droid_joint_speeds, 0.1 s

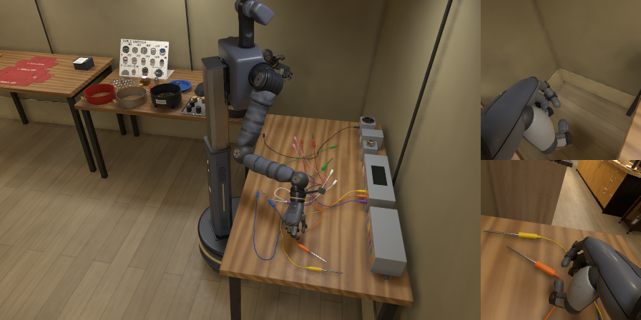R joints -28 11 68 100 -8 -75 92, 27 -714 893, 17 -30 -94, -80 -60 5, 12, tips 18 28 106, 17 67 108, 6 43 74, -10 40 66, -21 39 60. L joints -11 35 17 128 35 -78 42, 441 349 1024, 14 -31 -94, -91 -42 0, 12, tips 17 -27 107, 17 -66 108, 6 -44 74, -10 -40 66, -21 -39 60. Torso joints 831. Base. Camera -518 -1590 2032, 25 76 -60, 95 -32 -1

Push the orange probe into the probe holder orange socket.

[0.16, 0.08, 0.10, -0.32, -0.03, -0.01, 0.17, 0.87, 0.000, 0.000, 0.000, 0.000, 0.000, 0.000, 0.000, 0.000, 0.000, 0.000, 0.000, 0.000, 0.000, 0.000, 0.000, 0.00, 0.00, 0.00, -0.01, 0.00, 0.00, 0.00, 0.87, 0.000, 0.000, 0.000, 0.000, 0.000, 0.000, 0.000, 0.000, 0.000, 0.000, 0.000, 0.000, 0.000, 0.000, 0.000, 0.000, 0.000, 0.000, 0.00]
